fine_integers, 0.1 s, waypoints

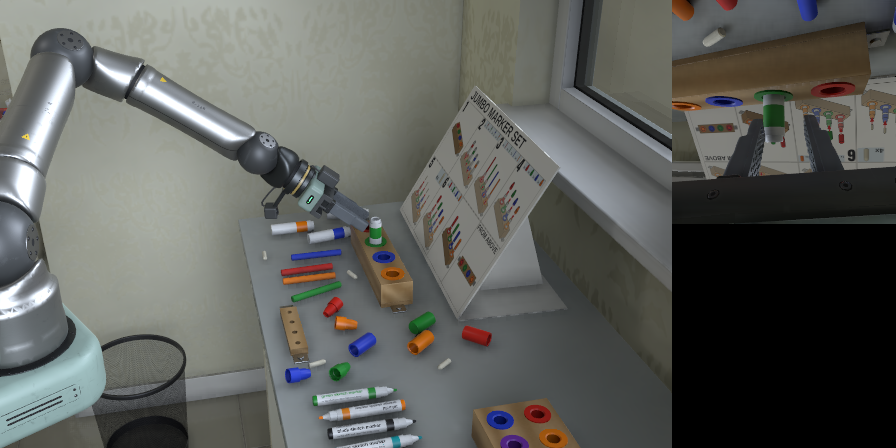R 665 -40 87, 58 -58 -58, 67 74 -6, 35. Base. Camera -209 -1051 763, 56 69 -46, 77 -64 -2
66472,-3995,8749,7760,20862,-4757,3533,0,0,0

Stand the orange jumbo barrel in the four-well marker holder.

67004,-640,8311,8290,23807,-4172,3533,-13,9,0
